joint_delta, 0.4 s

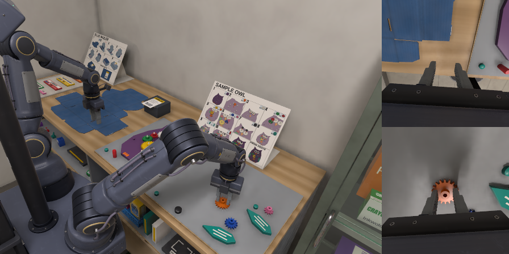R joints 26 33 11 91 -31 55 -20, 480 -371 33, 0 0 -100, 35 -94 0, 30. L joints -19 11 -37 112 -15 55 -8, 375 331 112, 0 0 -100, 0 -100 0, 38. Torso joints 507. Base. Camera -141 -694 799, 65 53 -55, 67 -74 7

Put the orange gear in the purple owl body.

R500501499501500498500470 B500500500
